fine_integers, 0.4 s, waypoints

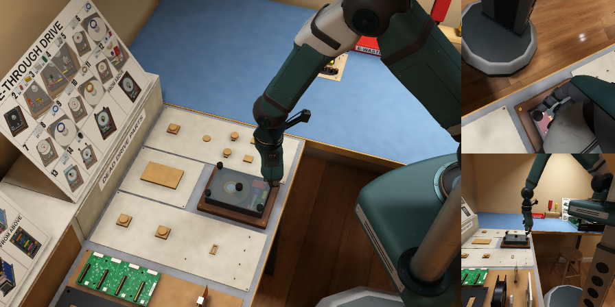R 388 265 86, 58 -16 -80, -78 20 -60, 50, tips 15 4 124, 16 93 125, 7 44 74. Base. Camera -339 606 1145, 59 -19 -79, -31 -95 0
38791,26532,8646,-16298,21096,-7075,4989,1508,354,12444,1557,9333,12504,654,4352,7409,0,0,0

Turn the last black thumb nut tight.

37588,25054,8656,-5135,28300,-9486,4684,1511,348,12442,1453,8673,12622,655,4362,7350,-13,0,3
